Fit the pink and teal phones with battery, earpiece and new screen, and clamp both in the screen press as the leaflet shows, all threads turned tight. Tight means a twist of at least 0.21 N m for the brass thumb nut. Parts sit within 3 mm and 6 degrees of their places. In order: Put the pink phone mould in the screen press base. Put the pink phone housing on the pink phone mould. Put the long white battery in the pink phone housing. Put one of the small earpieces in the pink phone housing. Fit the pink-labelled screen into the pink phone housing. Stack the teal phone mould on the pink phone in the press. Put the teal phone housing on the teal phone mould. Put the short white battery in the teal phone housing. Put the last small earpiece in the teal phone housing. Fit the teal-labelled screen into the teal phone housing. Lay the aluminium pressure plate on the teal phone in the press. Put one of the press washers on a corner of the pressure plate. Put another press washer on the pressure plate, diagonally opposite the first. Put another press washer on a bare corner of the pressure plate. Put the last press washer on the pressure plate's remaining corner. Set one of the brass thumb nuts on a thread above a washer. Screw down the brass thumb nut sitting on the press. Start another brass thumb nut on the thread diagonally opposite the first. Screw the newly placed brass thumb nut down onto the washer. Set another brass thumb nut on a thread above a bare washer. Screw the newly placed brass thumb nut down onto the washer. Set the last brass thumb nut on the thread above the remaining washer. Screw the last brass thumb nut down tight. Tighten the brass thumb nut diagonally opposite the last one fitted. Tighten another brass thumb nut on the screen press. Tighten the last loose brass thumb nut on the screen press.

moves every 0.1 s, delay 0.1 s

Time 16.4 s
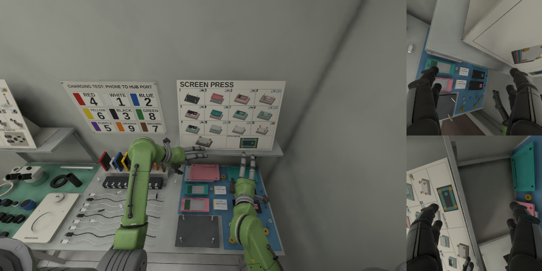C543 R537632342509515598488598486126t518426647i518574647m482574647r482426647e561634210 L487632355557570543572432515126t518574647i518426647m482426647r482574647e450621258

R458485497518472481500 L511474516507494486500
R455491491516472482500 L510474516507494486500
R455493487516473483500 L509473515507494486500
R459497484514475484500 L506473513507494488500
R462501484511477486500 L504471513507496490500i500513506
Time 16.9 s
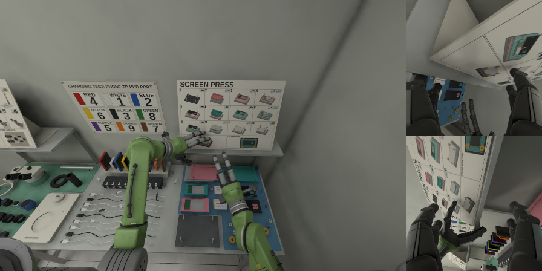C542 R513626338464491593520596517126t518426647i518574647m482574647r482426647e559627207 L492620363566550557551415516126t518574647i518409637m482426647r482574647e451623259

R462506483509476486500 L502468514508498491500i500522512
R460510481510473483500 L499464517510498490500i500532516
R459513477511471481500 L497457519512498490500i500542522
R461515475510470480500 L496453520513498491500i500554528
R466517476510470479500 L496451524516499492500i500564532
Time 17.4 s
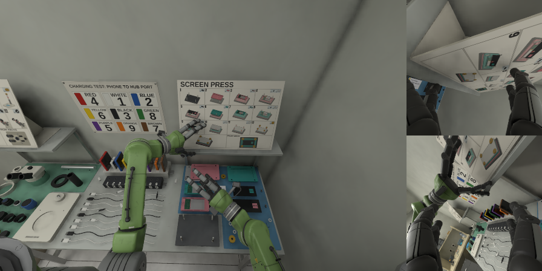C542 R491630326424493564532582548126t518426647i518574647m482574647r482426647e556626213 L490605368566532568525405519126t518574647i518389620m482425646r482574647e450623260

R473519480510471478500 L497461528517501492500i500572533
R480519482510472478500 L497475523513500490500i500519506
R487516481511473477500 L496473517511497488500i500494499
R493513482512473476500 L495471513510496487500i500480497
R500510488513475475500 L491472513509495486500i500480496
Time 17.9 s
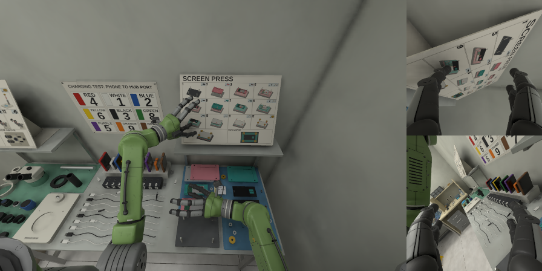C542 R480639311404520522529555578126t518426647i518574647m482574647r482426647e552627222 L488586376565506576505400503118t518574647i518440651m482426646r482574647e449622263

R505507495514476474500 L487473512509495486500i500485496
R511502501516478473500 L483475510508495487500i500490496
R515496506517480473500 L480475508508495487500i500494497
R519489511518482474500 L479474505507494486500
R520484513518484476500 L480473503507494486500i500499499
